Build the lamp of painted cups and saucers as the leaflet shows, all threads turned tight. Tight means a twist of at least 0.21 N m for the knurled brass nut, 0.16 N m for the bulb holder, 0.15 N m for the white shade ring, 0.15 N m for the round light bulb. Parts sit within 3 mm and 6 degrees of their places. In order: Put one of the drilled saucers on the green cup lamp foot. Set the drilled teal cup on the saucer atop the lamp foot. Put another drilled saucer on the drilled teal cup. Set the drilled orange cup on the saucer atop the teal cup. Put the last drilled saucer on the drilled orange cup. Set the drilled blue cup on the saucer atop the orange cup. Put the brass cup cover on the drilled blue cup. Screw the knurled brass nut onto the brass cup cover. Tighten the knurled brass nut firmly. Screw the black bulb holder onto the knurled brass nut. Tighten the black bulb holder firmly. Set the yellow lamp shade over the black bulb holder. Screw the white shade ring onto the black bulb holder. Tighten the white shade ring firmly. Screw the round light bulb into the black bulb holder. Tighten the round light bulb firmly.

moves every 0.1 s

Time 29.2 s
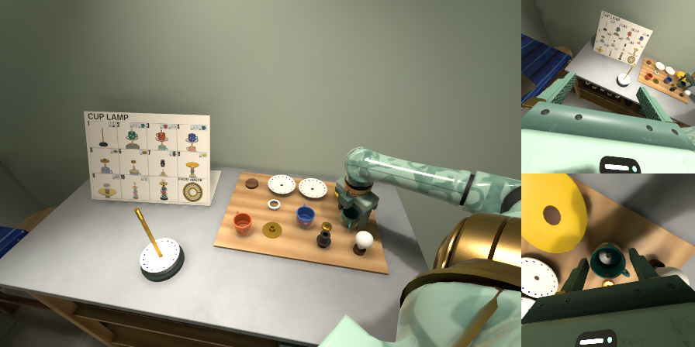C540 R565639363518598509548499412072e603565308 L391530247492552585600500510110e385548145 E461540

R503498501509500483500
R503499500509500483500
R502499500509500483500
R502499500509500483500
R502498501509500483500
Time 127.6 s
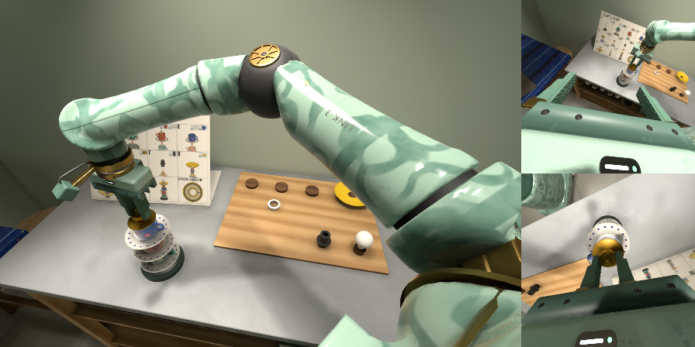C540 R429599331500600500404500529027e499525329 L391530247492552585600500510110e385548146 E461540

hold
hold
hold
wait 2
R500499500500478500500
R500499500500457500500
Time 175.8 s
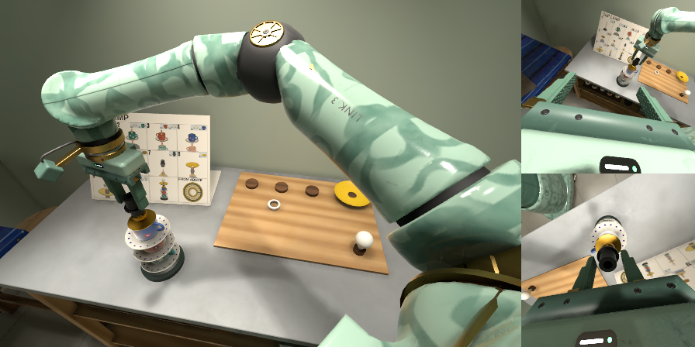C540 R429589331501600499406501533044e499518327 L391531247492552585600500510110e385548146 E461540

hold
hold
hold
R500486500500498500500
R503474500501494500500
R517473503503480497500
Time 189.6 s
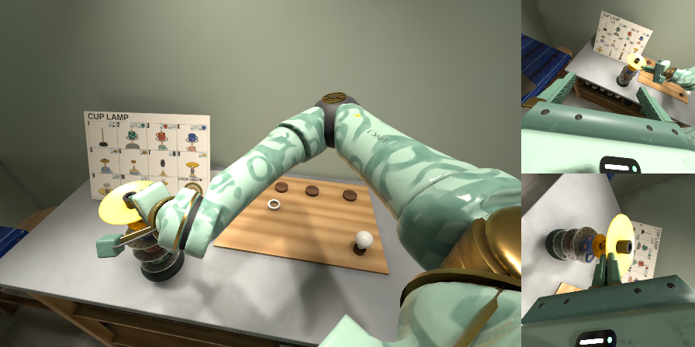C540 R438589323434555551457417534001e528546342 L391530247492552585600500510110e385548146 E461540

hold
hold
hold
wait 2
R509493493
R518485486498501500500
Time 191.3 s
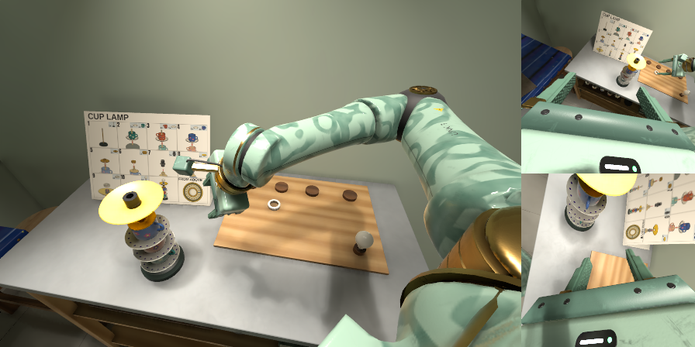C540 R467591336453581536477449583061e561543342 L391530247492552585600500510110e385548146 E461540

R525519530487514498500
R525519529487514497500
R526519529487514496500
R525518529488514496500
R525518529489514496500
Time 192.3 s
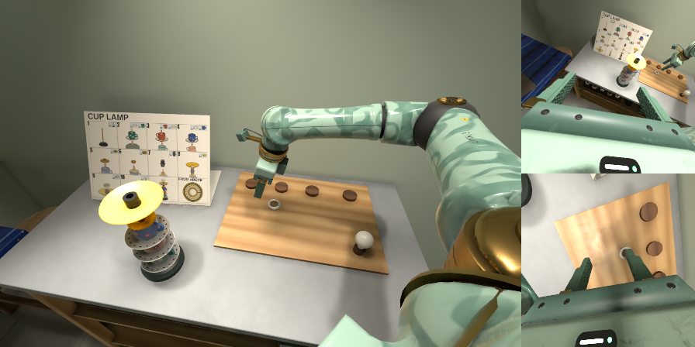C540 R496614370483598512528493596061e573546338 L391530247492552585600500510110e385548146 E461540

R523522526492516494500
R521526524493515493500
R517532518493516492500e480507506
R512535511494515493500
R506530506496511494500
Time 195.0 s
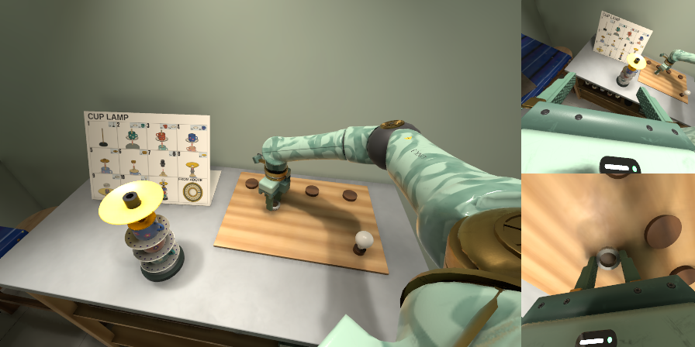C540 R506644380500600499558500582039e558558340 L391530247492552585600500510110e385548146 E461540

R501499500
hold
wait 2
R500486500500498500500
R499472499500496500500
R494463495500492500500
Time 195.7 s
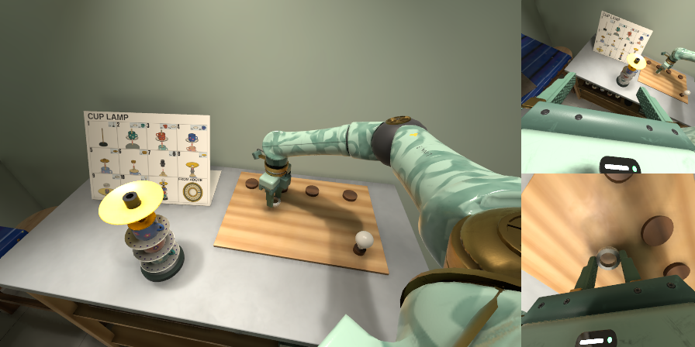C540 R506640380500600500556500583039e560555340 L392530247492552585600500510110e385548146 E461540

R488460491500488500500e503481503
R479461486500487499500
R471465481499487499500
R466467477499487500500
R465468477499487500500
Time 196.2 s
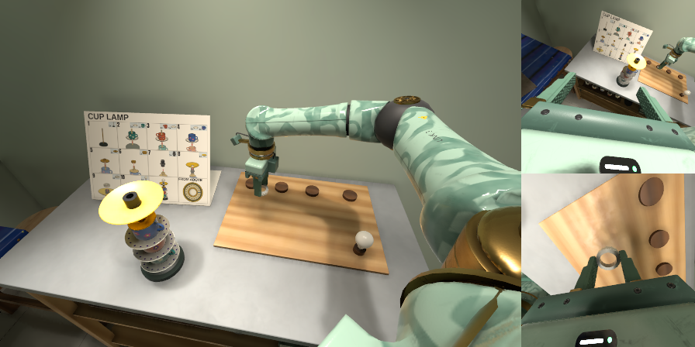C540 R493618372500600500534500594039e558546342 L391531247492552585600500510110e385548146 E461540

R465468477500487500500
R465469476500486500500
R465469476499487500500e475484503
R465469477499487500500e472482502
R465469477500487500500
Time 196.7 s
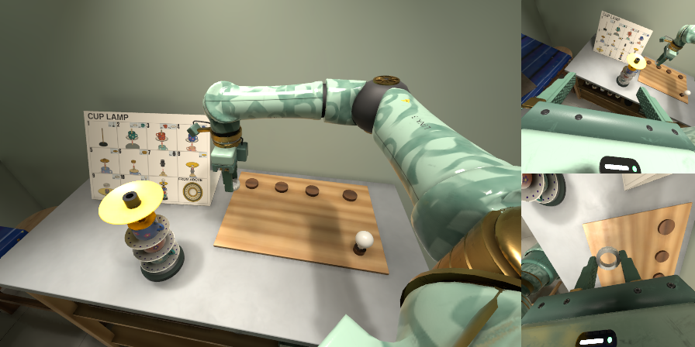C540 R474600359501600500509500600039e545538344 L392530247492552585600500510110e385548146 E461540

R465469476500487500500
R466469477500487500500
R466469477500487500500
R465469476500487500500
R464472476500487500500
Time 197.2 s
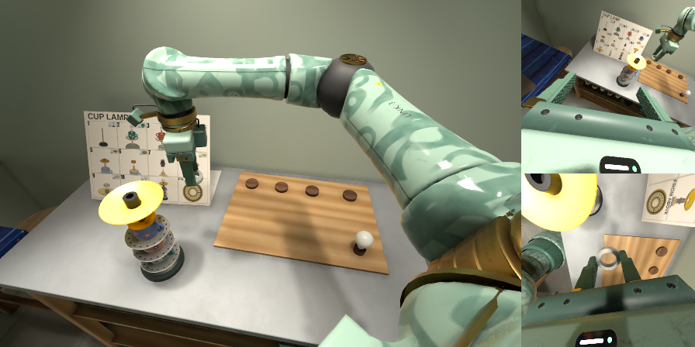C540 R455583346501600500484500599039e527530341 L392530247492552585600500510110e385548146 E461540

R462481475499487501500
R461490475500488501500e461493486
R468498479500491500500
R478502485500494501500
R490503492500497501500
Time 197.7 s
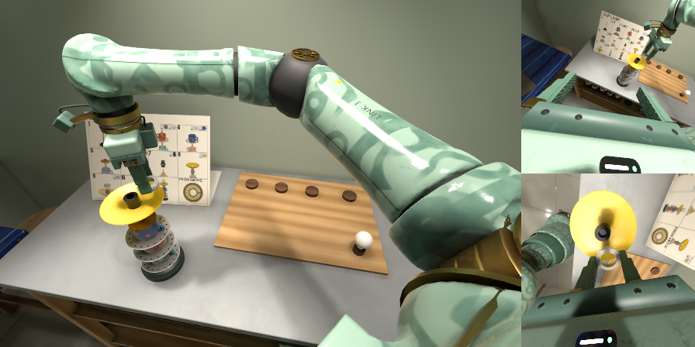C540 R437579334501600499465501594039e509528335 L391531247492552585600500510110e385548146 E461540

R498501498
hold
hold
R491500497
R483501494
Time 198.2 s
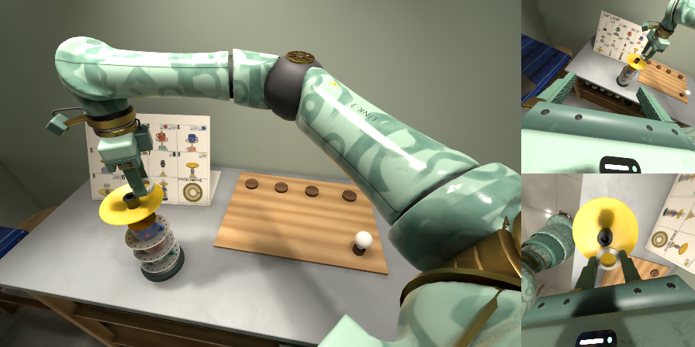C540 R434580333501600499464501593039e506528334 L391531247492552585600500510110e385548146 E461540

R482504494
R486506496
R493506498
R498505499
R500504500
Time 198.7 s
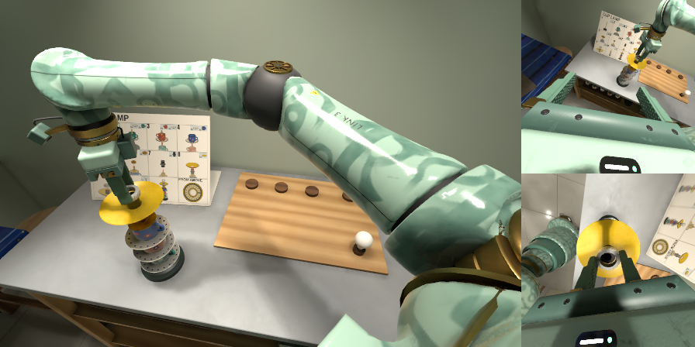C540 R428582331501600499465501593039e500531330 L391531247492552585600500510110e385548146 E461540

R501503500
R501504500
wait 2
R501498500
R502492500
R508490502
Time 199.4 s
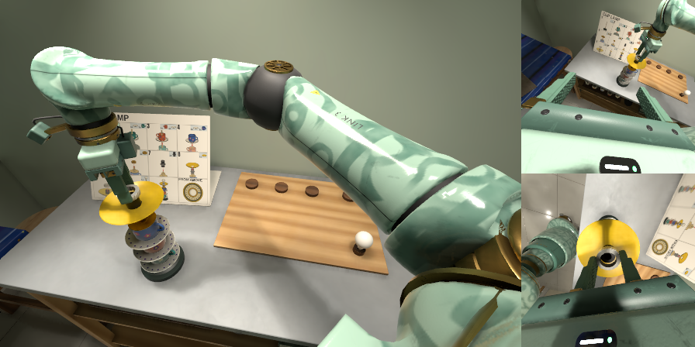C540 R428581331501600499464501593039e501530331 L391531247492552585600500510110e385548146 E461540

R515492505
R518496506
R516499506
R510500503
hold
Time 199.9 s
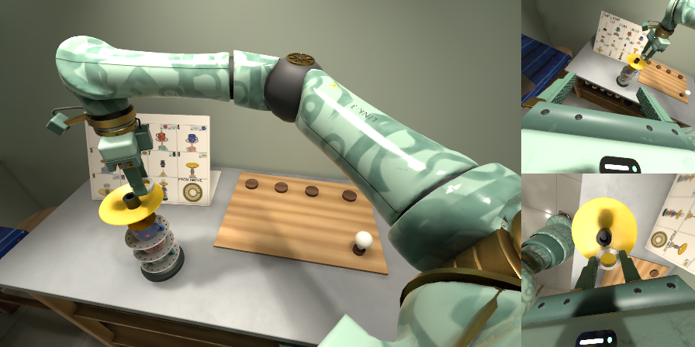C540 R435579334500600499465501593039e508529335 L391531247492552585600500510110e385548146 E461540

hold
hold
R491500497
R483501494
R482505493
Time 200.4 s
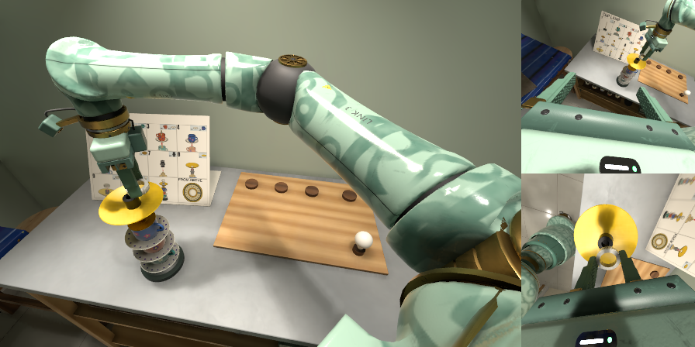C540 R432580333501600499465501593039e504529332 L391531247492552585600500510110e385548146 E461540

R486507494
R494506497
R499504500
R500504500e502500501
R500504500e502500501
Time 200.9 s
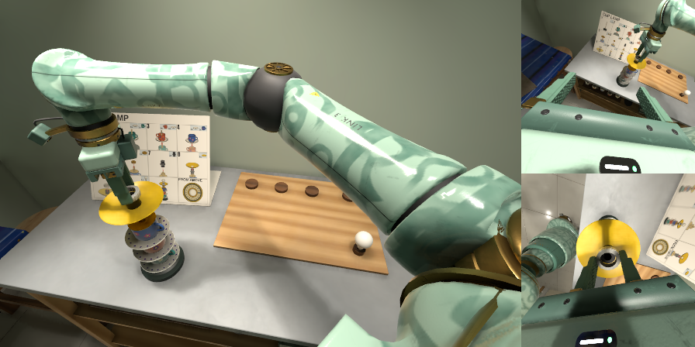C540 R428582331500600499464501593039e501530331 L391531247492552585600500510110e385548146 E461540

Re500500500
R500504500
hold
hold
R501498500
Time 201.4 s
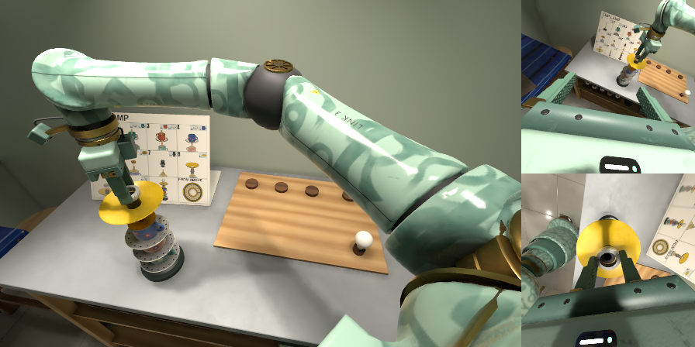C540 R428582331501600499464501593039e500530331 L391531247492552585600500510110e385548146 E461540

R502492500
R508490502
R515493504
R517496506
R516498506
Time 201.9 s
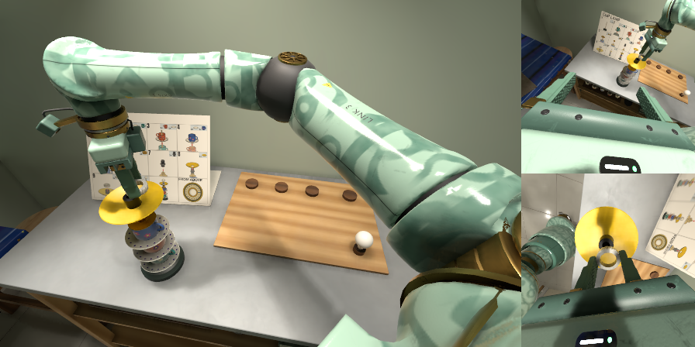C540 R433579333500600500464501593039e506528333 L391531247492552585600500510110e385548146 E461540

R510499503
hold
hold
hold
R491501497
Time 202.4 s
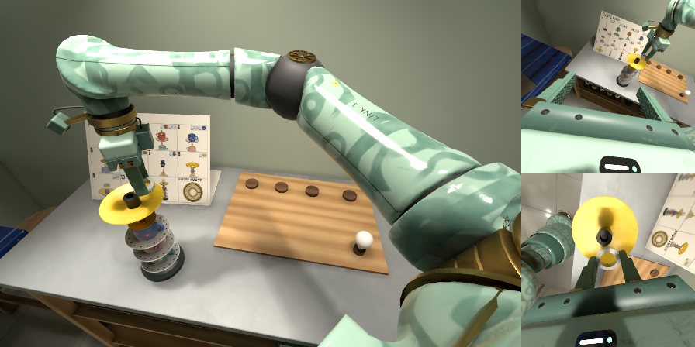C540 R436579334501600499465501593039e508528335 L391531247492552585600500510110e385548146 E461540

R483502494
R482504493
R486506495
R493506497
R499505499
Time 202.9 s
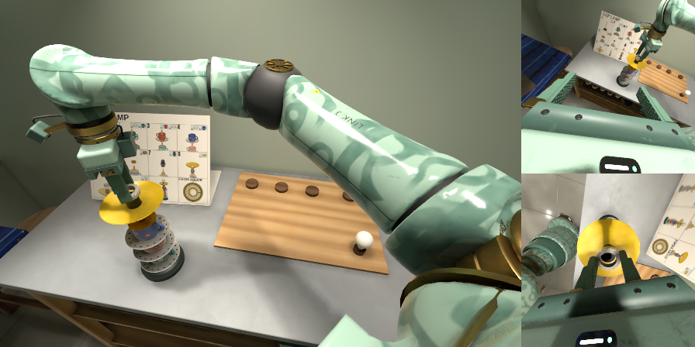C540 R428581331501600499464501593039e501530330 L391531247492552585600500510110e385548146 E461540

R501504500
R501504500
hold
R500501500
hold
hold
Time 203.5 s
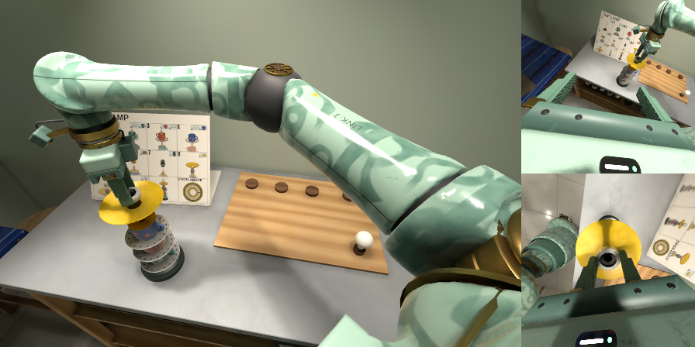C540 R428583331501600499465501593039e501531331 L391531247492552585600500510110e385548146 E461540

R501504500
R501509500
R500509500
R500506500
hold
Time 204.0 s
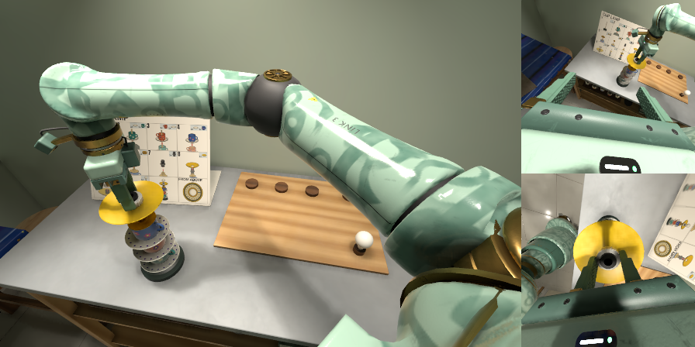C540 R428587331501600499464501593039e501533331 L391531247492552585600500510110e385548146 E461540

hold
hold
R500501500500523500500
R500501500500546500500e500486499
R500501500500554500500
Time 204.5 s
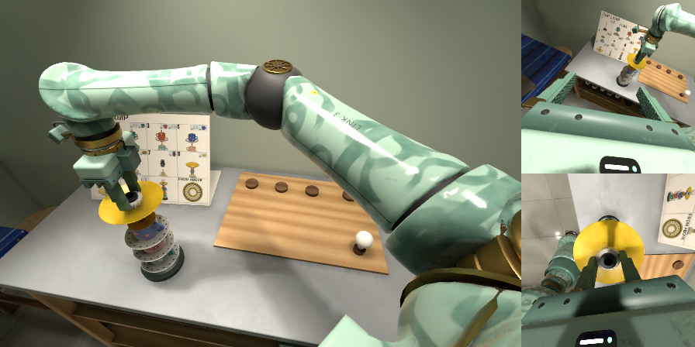C540 R428586331500600500498500600039e501530331 L391530247492552585600500510110e385548146 E461540

R500501500500555500500
R500501500499555499500e499486496
R500501500499554499500
R500501499500554500500
R500500499500554500500e497485495
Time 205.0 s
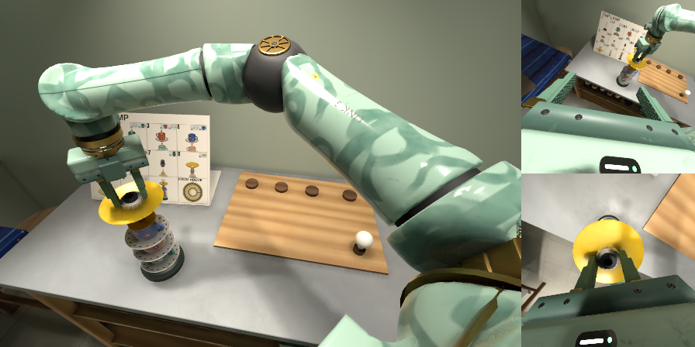C540 R428587331500600500591500542039e501523329 L391530247492552585600500510110e385548146 E461540

R500500499499554499500
R500500499499554500500
R500500499499555500500
R500501499499555499500e498498499
R500501499499554499500e499503501
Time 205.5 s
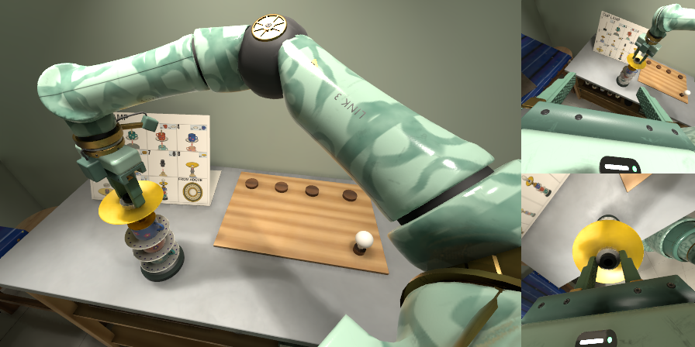C540 R429587331500600500582500442039e500517327 L392530247492552585600500510110e385548146 E461540

R499501499499554500500e500502501
R499501499499554500500e498501500
R499501499499554500500e499502501
R499501499499554500500e500502501
R499501499498555500500e500502501
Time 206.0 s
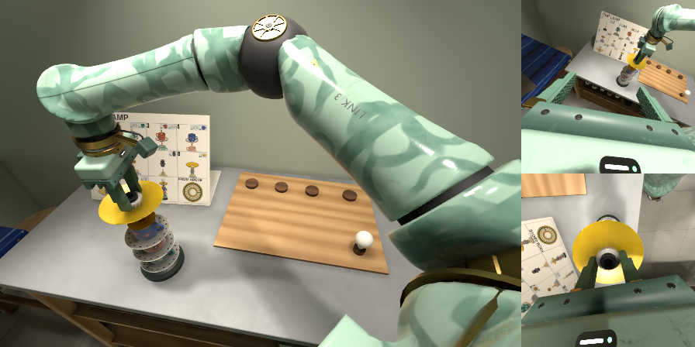C540 R429587331501600501492501400039e500517327 L391530247492552585600500510110e385548146 E461540

R499501499498555500500e500502501
R499501499499554500500e499502501
R499501500499554500500e500505501
R499501500499554500500e500503501
R499501500499554501500e500500501
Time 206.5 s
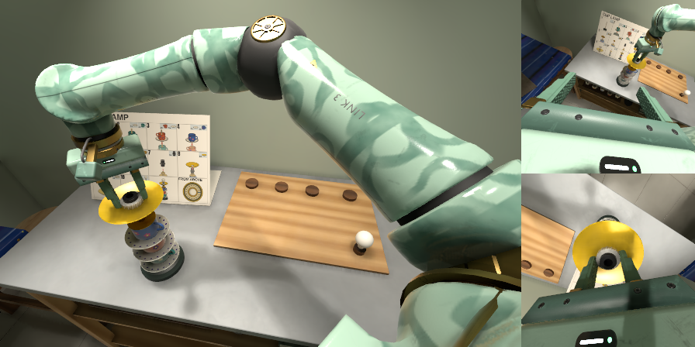C540 R429587331501600500410501457039e499517327 L392530247492552585600500510110e385548146 E461540

R499501500499555501500e501501502
R499501500499555500500e501502502
R499501500499550500500e500501501
R499501500499531501500
R500501500499511501512
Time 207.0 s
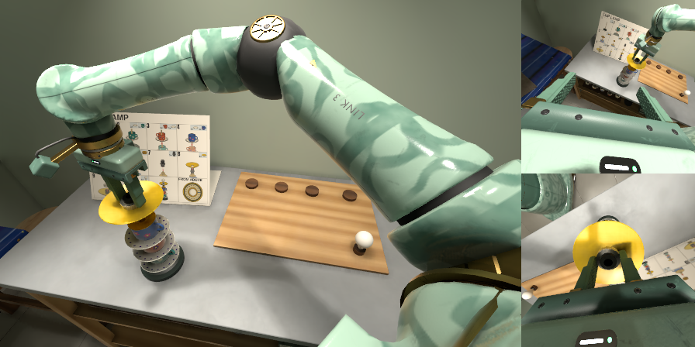C540 R428587331501600500407501536039e499517326 L391530247492552585600500510110e385548146 E461540

hold
hold
R500499500
hold
hold
hold
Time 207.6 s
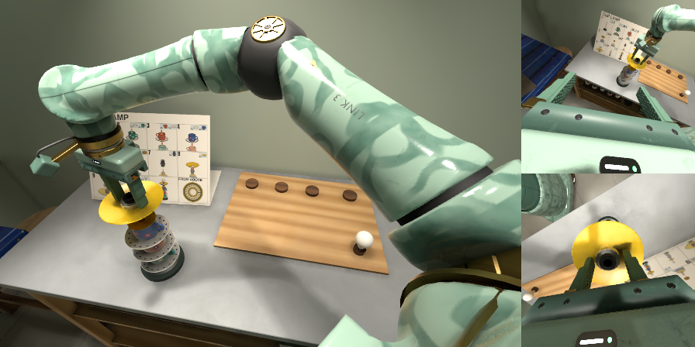C540 R428587331500600499407501536051e500517327 L392530247492552585600500510110e385548146 E461540

R501499500501478500500
R501499500501456500500
R501500500500449500500
R500500500500449500500
R500499500500449501500
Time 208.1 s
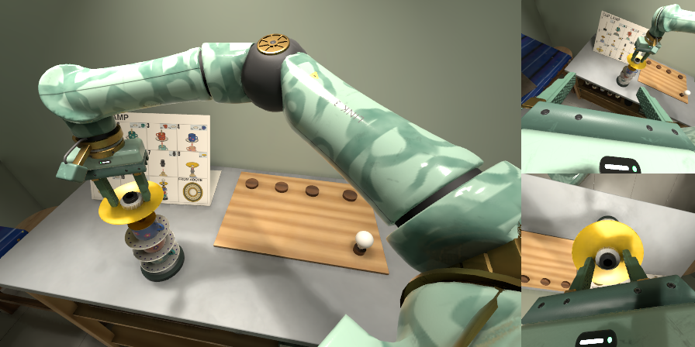C540 R429587331501600499403501474051e500523329 L392530247492552585600500510110e385548146 E461540

R501499500500449501500
R501500500501449500500
R501500500501449500500
R500500500500449500500
R500500500500450500500
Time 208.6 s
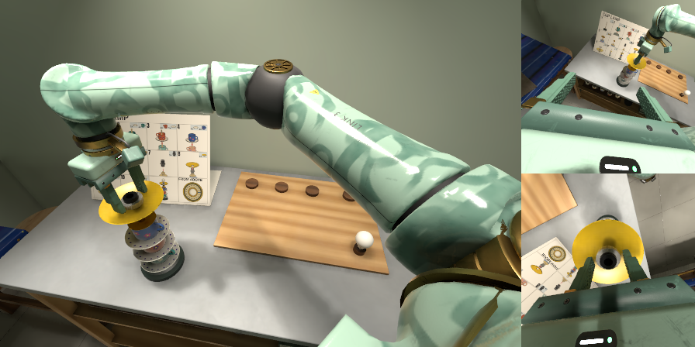C540 R429587331501600500468500405051e501531331 L392530247492552585600500510110e385548146 E461540

R501500499500450501500
R501500499500449501500
R500499500501449500500e498509499
R500500500501449500500
R501500500500449501500
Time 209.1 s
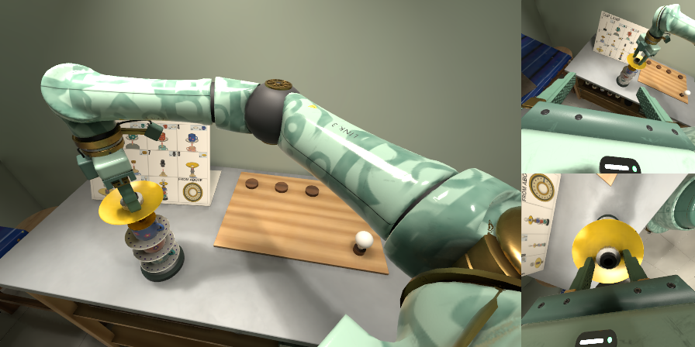C540 R428587331501600499568499427051e501538331 L391531247492552585600500510110e385548146 E461540

R501500500500449501500
R500500500501449500500
R500500499501449500500
R500499499500449501500
R501500500500449501500
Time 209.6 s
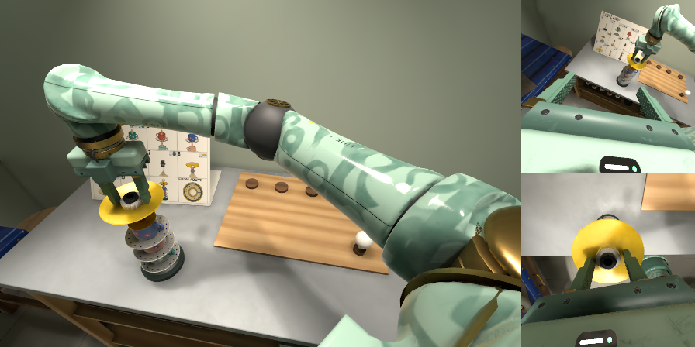C540 R429587331500600499599500516051e500545331 L391531247492552585600500510110e385548146 E461540

R501500500501449500500
R500500500501449500500
R500500500500449500500
R501500500500453500500
R501499500500471501500
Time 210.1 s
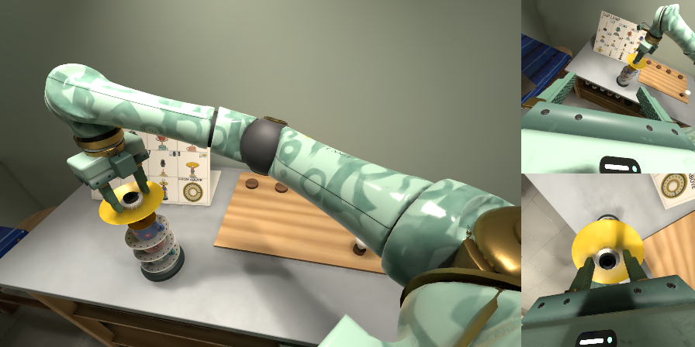C540 R429587331501600499543500590051e498551329 L391531247492552585600500510110e385548146 E461540

R500500499
hold
R500499499500500500460
R500499500500500500460
R501499500500500500460
hold
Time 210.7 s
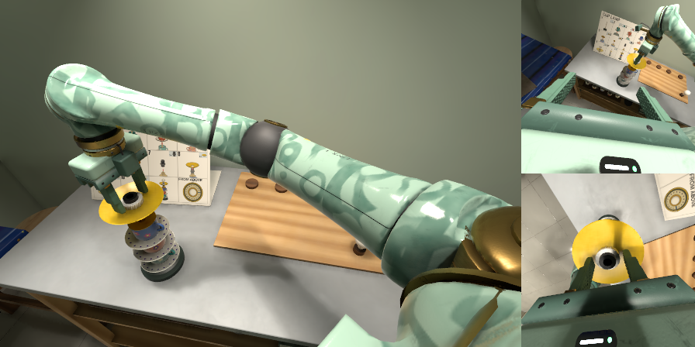C540 R429587331500600499535501594051e498551328 L391531247492552585600500510110e385548146 E461540

hold
R500500500
R500500501500501500490
R500500501500501500490
R500500501500504500490
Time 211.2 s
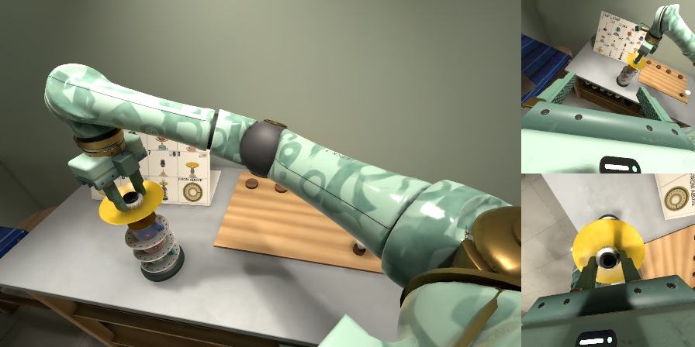C540 R428587331500600499536501593039e498551329 L391531247492552585600500510110e385548146 E461540

R500500500500521500500
R500500500500541500500
R500500501500550499500
R500500501500551499500
R500500501500551499500
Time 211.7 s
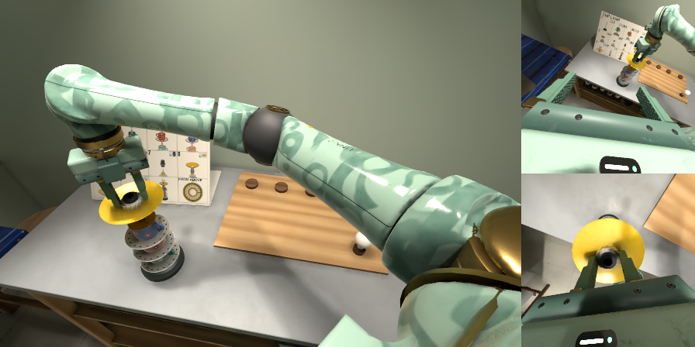C540 R428587331500600499592500538039e500546330 L391531247492552585600500510110e385548146 E461540

R501500501500551499500
R501500501500551499500
R501500501500551499500
R501500500500552499500
R501500500499552499500
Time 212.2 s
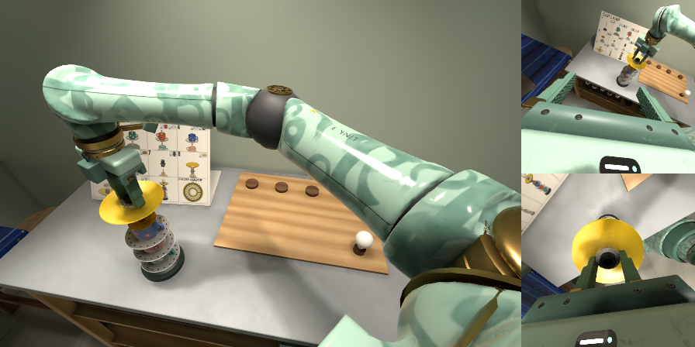C540 R428587331500600500588500452039e501539331 L391531247492552585600500510110e385548146 E461540

R501500500499551499500
R501500500499551499500
R501500500499551499500
R501500500499551499500
R501500500499551499500
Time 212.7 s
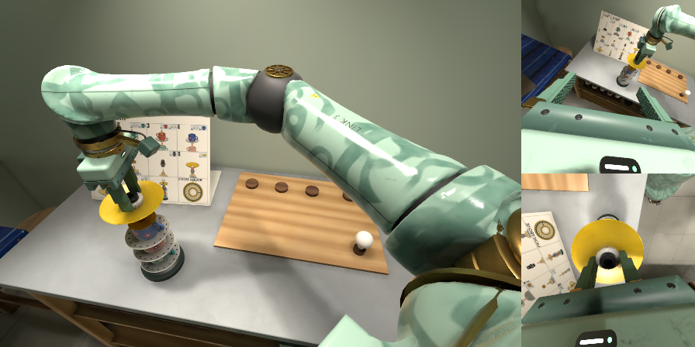C540 R428587331500600500499500400039e501532331 L391531247492552585600500510110e385548146 E461540

R501500500499550499500
R501500499498551500500
R501500499498551500500
R501500499498551500500
R500500499499551500500
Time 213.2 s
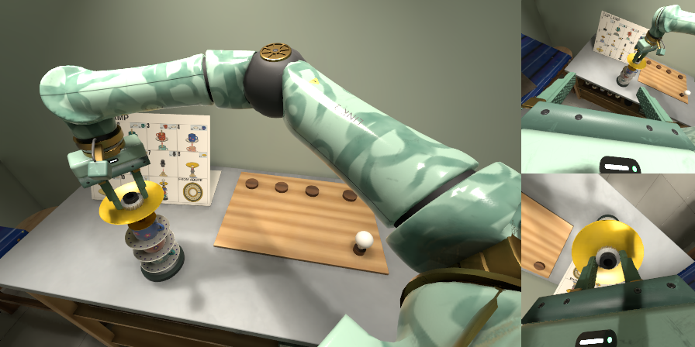C540 R429587331501600500417501445039e501525330 L391531247492552585600500510110e385548146 E461540

R500501499499551500500
R500501499499551500500
R500501499499551500500
R500501499499547500500
R500501499499529500500
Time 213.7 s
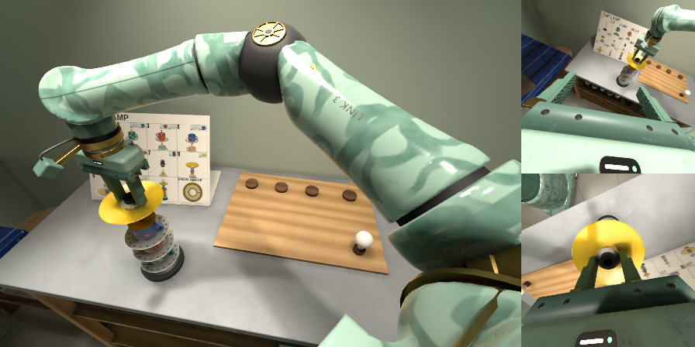C540 R429588331501600500405501532039e500519327 L391531247492552585600500510110e385548146 E461540

R500500499499510500512
hold
hold
R500500499
hold
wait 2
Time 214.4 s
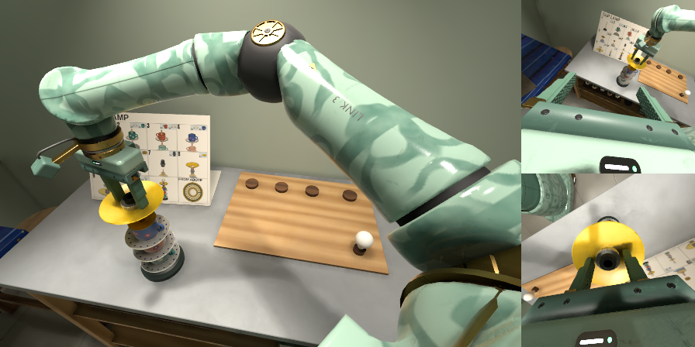C540 R428588331501600499407501536051e500518327 L391531247492552585600500510110e385548146 E461540

R501499500501478501500
R501499500501456501500
R501499500500449500500
R501500500500449500500
R500500500500449501500e501512504
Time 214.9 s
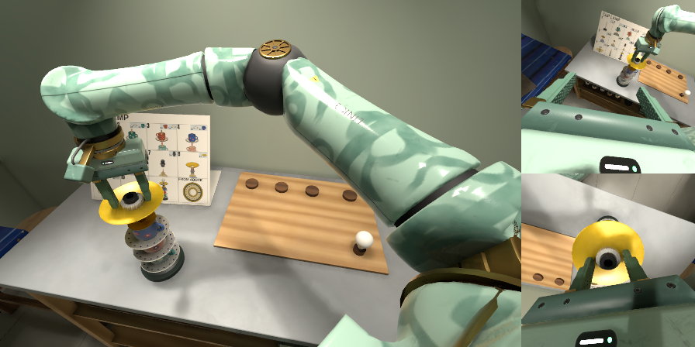C540 R429588331500600499406500465051e501524329 L391531247492552585600500510110e385548146 E461540

R500499500500449500500
R501499500501449500500
R501500500501449501500
R501500500500449501500
R500500500500449500500
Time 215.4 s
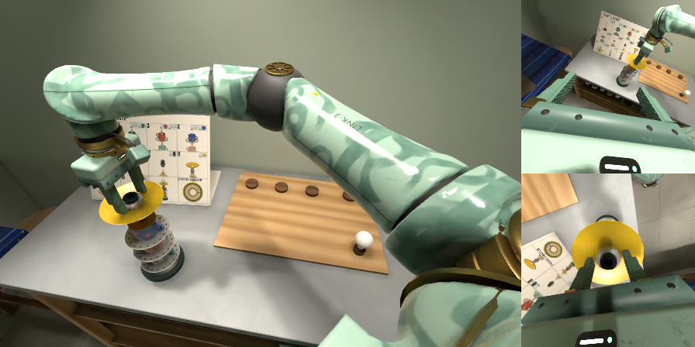C540 R429587331500600499477499403051e502531331 L391531247492552585600500510110e385548146 E461540

R500500500501449500500
R500500499501449500500
R501500500500450500500
R501500500500450500500
R500500500500449501500
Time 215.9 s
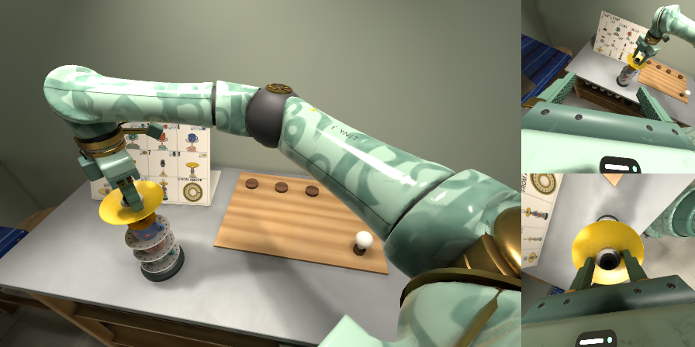C540 R429588331501600499575499434051e501538331 L391531247492552585600500510110e385548146 E461540

R500500500500449501500
R501499500501449501500
R501499500501449501500
R500500500500449500500
R500500500500449500500
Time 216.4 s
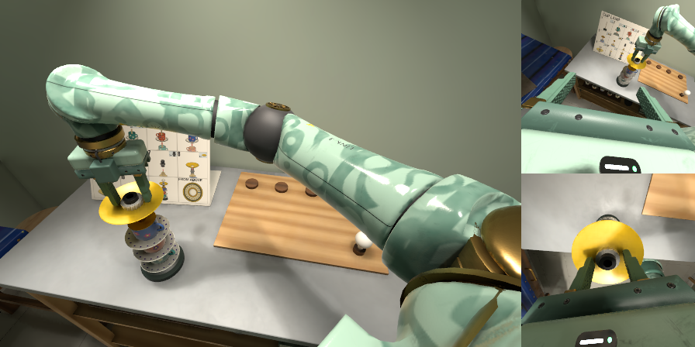C540 R429587331501600499599500516051e500545330 L391531247492552585600500510110e385548146 E461540

R500500499501449501500
R501500499501449501500
R501500500500449500500
R500500500500453500500
R500500500500471500500
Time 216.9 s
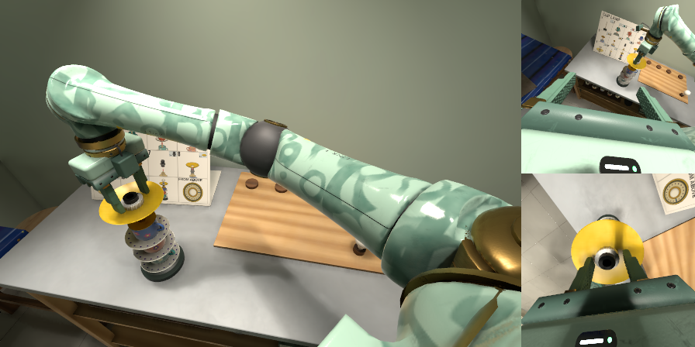C540 R429588331501600499539501592051e498551328 L391531247492552585600500510110e385548146 E461540

hold
hold
R500499499500500501460
R500499499500500501460
R501500500500501500460
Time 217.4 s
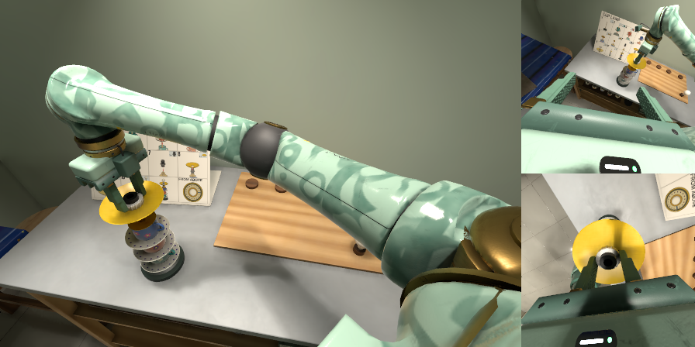C540 R429588331500600499535501594039e498552328 L391531247492552585600500510110e385548146 E461540

R501500501500501500490
R501500501500504500490
R501500501500522499490
R501500501500541499500
R501500501500550499500
